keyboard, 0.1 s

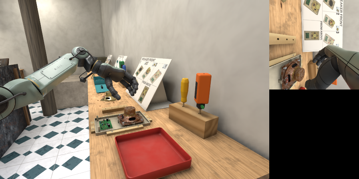R -49 188 625, 50 69 -51, 71 0 70, 67, tips 20 13 149, 27 99 150, 5 99 150, -16 100 146. Base. Camera 310, -1 26 97, 100 4 0

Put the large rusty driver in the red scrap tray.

> a1 f7 s1 e1 x1
